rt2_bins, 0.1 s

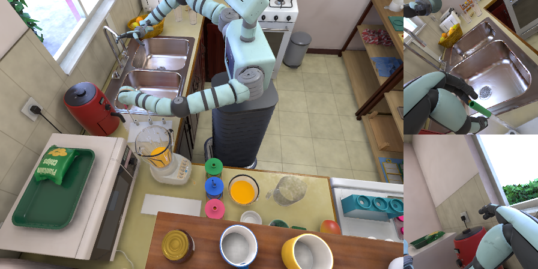R 585 -262 1273, 0 98 -19, 94 7 35, 81, tips 13 -31 89, 18 110 90, 3 110 91. L 559 30 1105, -10 -1 -100, -7 100 0, 30, tips 12 -18 104, 20 -60 105, 5 -61 105. Base. Camera 289 850 2026, -3 -52 -85, -99 13 -5

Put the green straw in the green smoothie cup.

0 128 128 128 128 128 128 0 128 128 128 128 128 128 128 128 128 127 128 123 128 128 128 160 128 128 128 128 128 128 128 128 128 128 128 128
